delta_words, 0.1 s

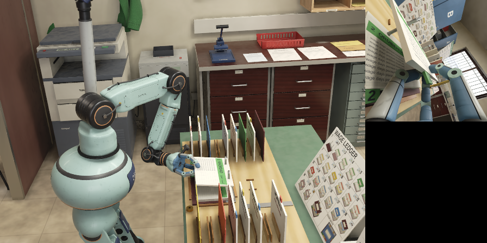R 8 963 1531, 79 -4 -61, -50 -61 -61, 1, tips 0 -5 145, 11 8 145, -6 3 141. Base. Camera 1058, -2 44 90, 100 5 0

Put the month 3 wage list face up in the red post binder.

R right 1 down 16 tipleft 3 open 10t500516489i480484484m515492489 B500500500
